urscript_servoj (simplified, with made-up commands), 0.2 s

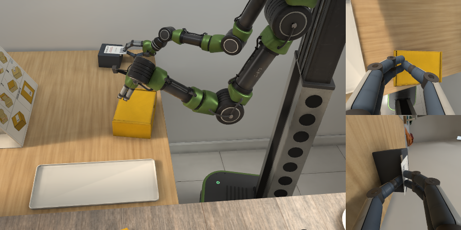R joints 19 11 76 19 -51 -31, 715 -353 77, 98 7 -17, 17 1 98, 0, tips 0 -7 145, 12 7 146, -12 7 147. L joints 10 15 108 54 -100 92, 607 193 210, 41 -16 -90, -3 -99 16, 0, tips 0 4 145, 12 -6 146, -12 -4 146. Torso joints 721. Base. Camera 325 1341 1096, 6 -77 -64, -99 -12 5
right: servoj([0.3335, 0.1957, 1.3230, 0.3357, -0.8877, -0.5349])
right: rq_move(255)
right: set_thumb([0.000, -0.007, 0.145])
right: set_index([0.012, 0.007, 0.146])
right: set_middle([-0.012, 0.007, 0.147])
left: servoj([0.1780, 0.2568, 1.8767, 0.9466, -1.7511, 1.6102])
left: rq_move(255)
left: set_thumb([0.000, 0.004, 0.145])
left: set_index([0.012, -0.006, 0.146])
left: set_middle([-0.012, -0.004, 0.146])
set_torso([0.721])
set_base([0.000, 0.000, 0.0000])

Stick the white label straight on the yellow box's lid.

right: servoj([0.3369, 0.1850, 1.3602, 0.3313, -0.9147, -0.5279])
right: set_thumb([0.000, 0.000, 0.141])
right: set_index([0.012, 0.002, 0.144])
right: set_middle([-0.012, 0.000, 0.144])
left: set_thumb([0.000, 0.002, 0.144])
left: set_index([0.012, -0.006, 0.145])
left: set_middle([-0.012, -0.003, 0.145])
set_base([0.000, 0.000, -0.0001])
